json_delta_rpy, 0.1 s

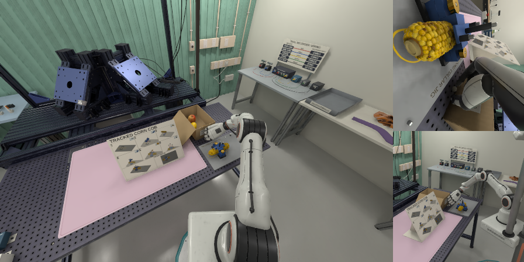R 785 29 25, 56 31 -76, -55 83 -6, 17, tips 21 39 177, 21 94 178, 9 62 106, -14 57 94, -30 55 85. Base. Camera 24 154 848, 71 -2 -71, -3 -100 0

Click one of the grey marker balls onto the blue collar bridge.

{"arm": {"position": {"x": -0.2, "y": 0.1, "z": -1.4}}}
